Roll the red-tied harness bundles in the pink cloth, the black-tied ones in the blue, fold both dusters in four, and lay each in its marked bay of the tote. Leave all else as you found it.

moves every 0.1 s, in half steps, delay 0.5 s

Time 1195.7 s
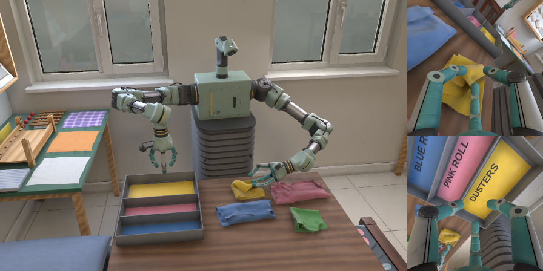C528 R454696556500600500488500599050t500467646i529516647m472517647e407640608 L552728572406532488466411530035t500526647i522487646m478487647e644699638

L500498504
L500500504
hold
L502500503
L502498503
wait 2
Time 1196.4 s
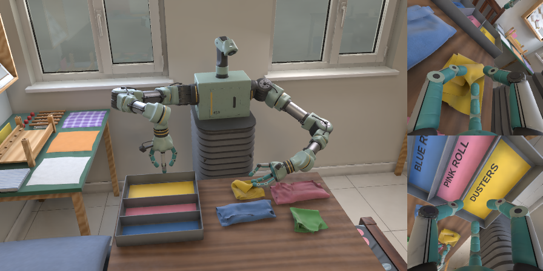C528 R454696556500600500488500599050t500467646i529516647m472517647e407640608 L552728572406532488466411530036t500526647i522487646m478487647e645699639

hold
L506496510
L514494517
L524490527
L530486533502500499500
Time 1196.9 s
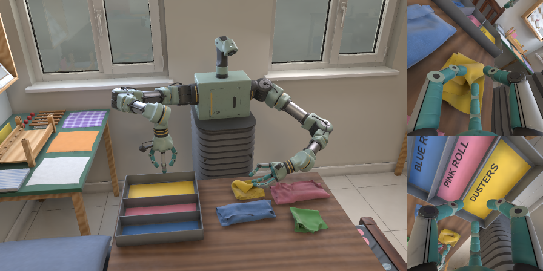C528 R454696556500600500488500599050t500467646i529516647m472517647e407640608 L553728572406532488466411530036t500526647i522487646m478487647e645699639

L536482534511496495500
L537478531523490492500
L536474527534486490500
L537470524540484489500
L536466522542484487500
L536462522542484485500
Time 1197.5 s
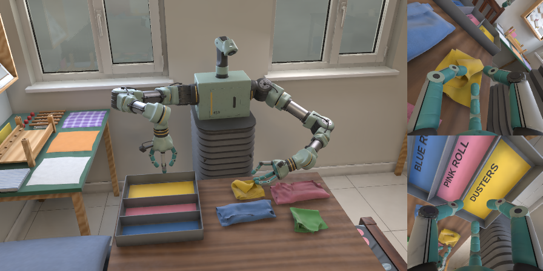C528 R454696556500600500487500599050t500467646i529516647m472517647e407640608 L557727577406532488466411529036t500526647i522487646m478487647e649697643

L535462521538482478500
L535458521531482471500
L533458522527484464500
L535456521523484462500
L535454521525484461500
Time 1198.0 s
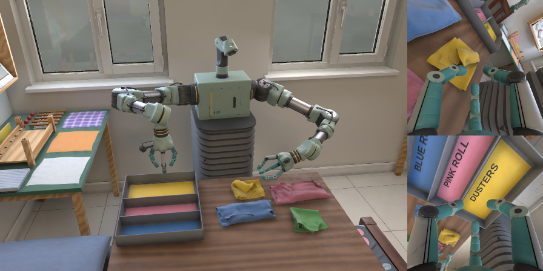C528 R454696556500600500488500599050t500467646i529516647m472517647e407640608 L565721582411544488456410500036t500526647i522487646m478487647e655687647

L535454521523482462500e505426492
L535452521523484462500
L533452519523484462500
L530456517519486467500
L523464514516488473500
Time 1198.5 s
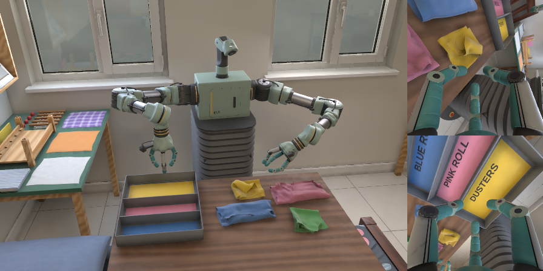C528 R454696556500600500488500599050t500467646i529516647m472517647e407640608 L571715585423563489440423480036t500526647i522487646m478487647e659673648

L515476509
L508486505506496491500
L502494503
hold
L499498503
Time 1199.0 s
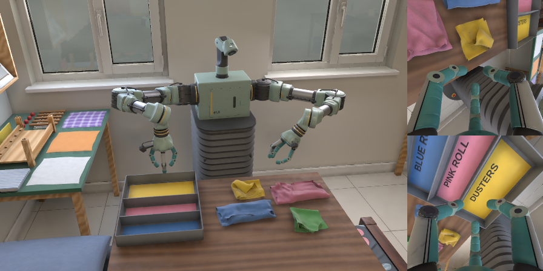C528 R454696556500600500488500599050t500467646i529516647m472517647e407640608 L578707589442581492426444462036t500526647i522487646m478487647e659661647

hold
L498498501503498501500t500502500i502499500m498499500
L498500497507492500500
L496502493514484500500t500502500
L494504490521474499500
L492504488528468499500
L491506487531462499500
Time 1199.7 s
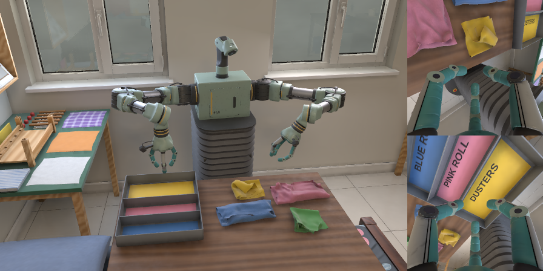C528 R454696556500600500488500599050t500467646i529516647m472517647e407640608 L579706589444583493425446460036t500526647i523487646m477487647e658659646

L490506485532462498500
L489508486532460498500
L489508486534462497500
L489508486535460499500
L489508486535460499500
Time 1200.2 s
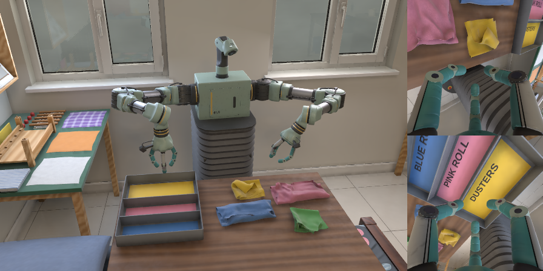C528 R454696556500600500488500599050t500467646i529516647m472517647e407640608 L578707587445583495432452445040t500528647i524486646m476486647e656659643

L486508485533460500500
L486508485532462498500
L486508485532462498500
L486508485532462498500
L486510485532460498500
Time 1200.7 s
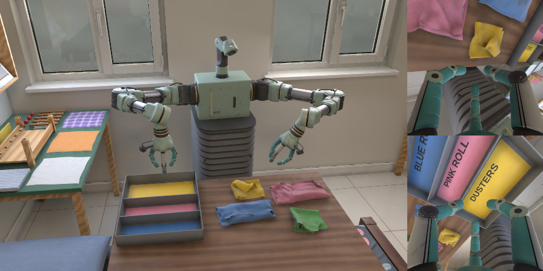C528 R454696556500600500488500599050t500467646i529516647m472517647e407640608 L576709584446584500449468420040t500528647i524486646m476486647e653659637

Re506500494 L484510486533460500500e480500472
L484510486533460500500
L484510486533462500500
L484510486532462498500
L484510486533462496500
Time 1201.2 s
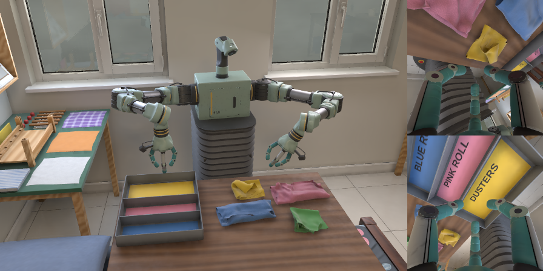C528 R454696556500600500488500599050t500467646i529516647m472517647e407640608 L574711581446584505472488405040t500528647i524486646m476486647e650660632

L484510486533460496500
L481508486533460496500
L481508486533460496500
L480508484534462495500
L480508484534462495500
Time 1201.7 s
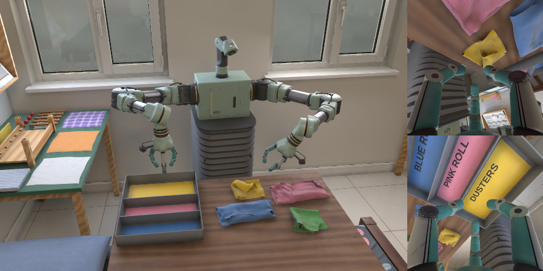C528 R454696555500600500488500599050t500467646i529516647m472517647e407640608 L570713578445583510498511401040t500528647i524486646m476486647e646660628

L479508485533462493500
L477508486532462494500
L477508486532462494500
L477510486533462496500
L477512486534460495500
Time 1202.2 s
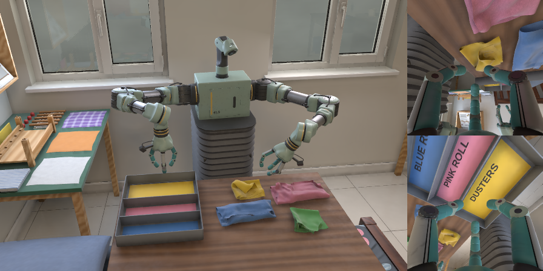C528 R454696556500600500488500599050t500467646i529516647m472517647e407640608 L567715575444582514525532409040t500528647i524486646m476486647e642661623

L475514487534460495500
L475514487533462496500
L475516490532462494500
L475518490532462494500
L474520493533462493500
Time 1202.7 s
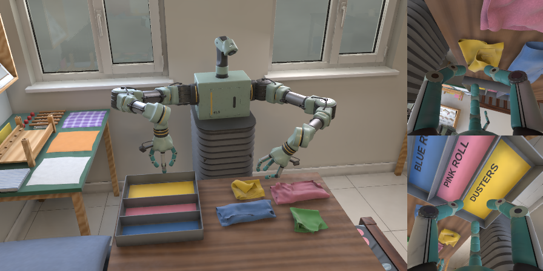C528 R454696556500600500488500599050t500467646i529516647m472517647e407640608 L562718571443580518549551430040t500528647i524486646m476486647e637663618

L473526496530464495500
L473532498524472497500
L475538502515482498500
L480542506507490500500
L485534507
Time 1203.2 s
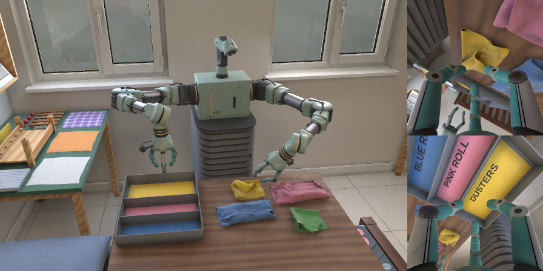C528 R454696556500600500488500599050t500467646i529516647m472517647e407640608 L557721569441578521567561458040t500528647i524486646m476486647e632665614

L492522505
hold
hold
hold
hold
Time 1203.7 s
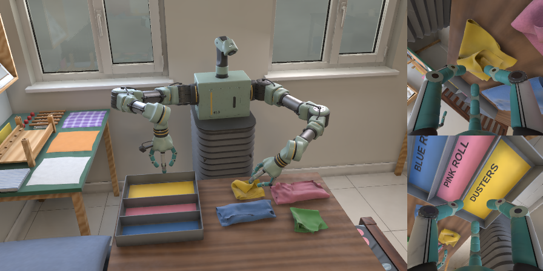C528 R454696555500600500488500599050t500467646i529516647m472517647e407640608 L553728569440577522572564474040t500528647i524486646m476486647e629670612

L498498504
L493500504
L489502505
L484504505
L483504506
L481504507
L480502510
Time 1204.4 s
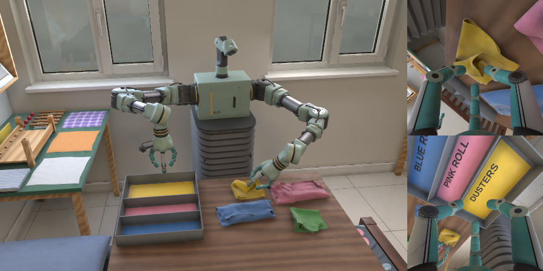C528 R454696555500600500488500599050t500467646i529516647m472517647e407640608 L552730569439576522572564474040t500528647i524486646m476486647e629671612

L480502510
L483500511
L487500509
hold
hold
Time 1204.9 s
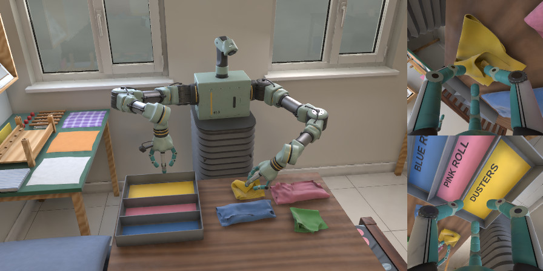C528 R454696555500600500488500599050t500467646i529516647m472517647e407640608 L549731569439576521572564474040t500528647i524486646m476486647e627672611

hold
hold
Lt500495500i496502500m504503500
hold
Lt500495500i496502500m504503500
